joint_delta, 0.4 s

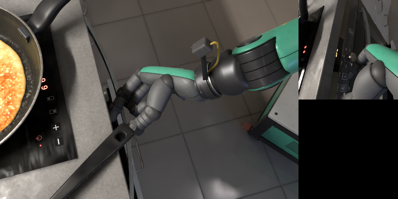R joints -59 32 46 -30 -30 143, 541 688 826, 18 91 -37, 76 -36 -53, 23, tips 21 28 153, 22 88 154, 9 54 92. Camera 399 822 1406, 20 -32 -92, -82 -58 2

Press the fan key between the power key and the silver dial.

R501533437468529533501t500500500i500500500m500500501
